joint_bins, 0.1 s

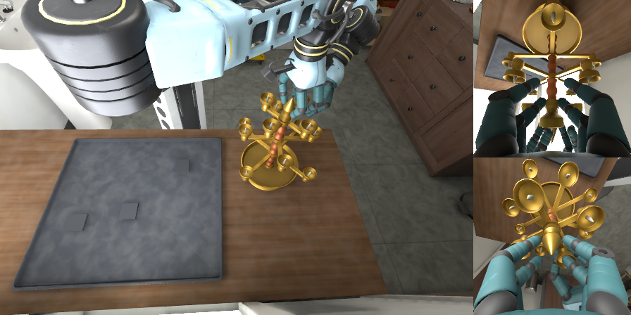R joints 89 35 -91 112 86 -82 -70, 422 -55 327, 6 10 -99, -85 53 0, 30, tips 18 -23 131, 19 23 131, -19 24 131, -19 -23 131. L joints 80 45 -103 105 -65 39 34, 422 10 268, -8 -71 -70, 99 -11 0, 34, tips 19 25 131, 19 -25 131, -19 -17 133, -19 16 133. Torso joints 855. Base. Camera 527 -448 686, -29 44 -85, 79 61 5

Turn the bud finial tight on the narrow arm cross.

130 128 127 127 133 127 98 70 128 128 128 128 128 128 128 128 128 128 128 128 128 128 128 128 128 128 128 76 128 128 128 128 128 128 128 128 128 128 128 128 127 128 128 128
